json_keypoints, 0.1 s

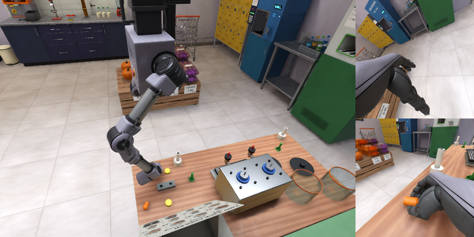R -67 -166 20, -15 55 -82, 97 26 0, 21, tips 15 26 124, 22 62 125, 5 64 125, -11 40 64, -27 38 57. L 340 340 292, 0 0 -100, -87 -50 0, 96, tips 15 12 123, 26 -105 124, 5 -106 125, -16 -106 122, -40 -102 103. Base. Camera -174 -871 1038, 28 72 -64, 94 -34 3
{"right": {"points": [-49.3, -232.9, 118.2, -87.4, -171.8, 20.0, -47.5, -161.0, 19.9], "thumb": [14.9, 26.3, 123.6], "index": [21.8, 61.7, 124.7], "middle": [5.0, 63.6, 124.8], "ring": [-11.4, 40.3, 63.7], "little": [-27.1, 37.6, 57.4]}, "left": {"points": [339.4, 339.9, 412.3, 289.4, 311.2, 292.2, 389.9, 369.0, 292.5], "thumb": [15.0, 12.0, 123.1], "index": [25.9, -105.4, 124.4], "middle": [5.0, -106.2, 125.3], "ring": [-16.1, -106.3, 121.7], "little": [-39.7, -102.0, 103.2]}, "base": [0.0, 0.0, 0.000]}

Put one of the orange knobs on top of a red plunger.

{"right": {"points": [-48.7, -232.7, 119.2, -79.5, -169.7, 21.0, -54.1, -162.8, 21.0], "thumb": [16.1, 41.6, 119.4], "index": [20.8, 53.9, 122.9], "middle": [5.0, 55.6, 121.9], "ring": [-11.4, 40.3, 60.8], "little": [-27.0, 37.6, 55.8]}, "left": {"points": [339.3, 339.8, 412.4, 289.3, 311.1, 292.2, 389.8, 369.0, 292.6]}, "base": [-0.1, 0.0, 0.000]}
